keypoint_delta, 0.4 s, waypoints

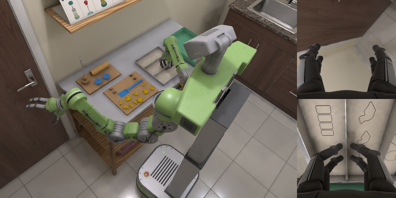R 242 1301 1264, 0 100 1, -72 0 70, 17, tips 18 -17 146, 18 17 147, -18 17 147, -18 -16 147. L -439 977 598, -76 65 10, 63 76 -13, 126, tips 18 74 147, 18 -74 147, -18 -74 147, -18 74 147. Base. Camera 2190, 6 81 58, 100 -8 0

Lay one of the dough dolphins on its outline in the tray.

R495463495495499497494499480t500500500i500500500m500500500r500500500 L500500500 B500500500
